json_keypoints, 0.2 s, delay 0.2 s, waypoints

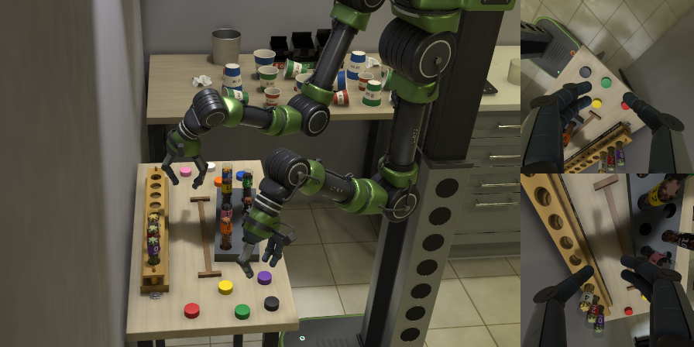R 562 -12 1050, -2 0 -100, -98 22 2, 37, tips 0 -28 145, 12 27 147, -12 27 147. L 412 365 1070, -1 -1 -100, 78 62 -1, 44, tips 0 31 145, 12 -30 147, -12 -30 147. Base. Camera 591 1386 1984, -14 -83 -54, -99 13 4
{"right": {"points": [563.8, -12.1, 1169.6, 589.5, -18.0, 1049.1, 533.6, -5.5, 1050.2], "thumb": [0.0, -27.7, 145.5], "index": [11.5, 26.8, 146.6], "middle": [-11.5, 26.7, 146.6]}, "left": {"points": [412.8, 365.9, 1189.8, 436.9, 384.8, 1069.5, 386.8, 345.1, 1070.2], "thumb": [0.0, 31.3, 145.3], "index": [11.5, -29.8, 146.6], "middle": [-11.5, -29.8, 146.7]}, "base": [0.0, 0.0, 0.000]}

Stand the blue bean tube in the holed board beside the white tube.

{"right": {"points": [490.9, -94.3, 1169.2, 514.4, -99.8, 1048.2, 457.7, -89.2, 1050.5], "thumb": [0.0, -28.0, 145.5], "index": [11.5, 27.0, 146.6], "middle": [-11.5, 25.9, 146.6]}, "left": {"points": [413.4, 366.2, 1189.5, 437.3, 385.0, 1069.1, 387.2, 345.8, 1069.9], "thumb": [0.0, 31.3, 144.9], "index": [11.5, -30.3, 146.1], "middle": [-11.5, -29.9, 146.6]}, "base": [0.1, 0.6, 0.001]}
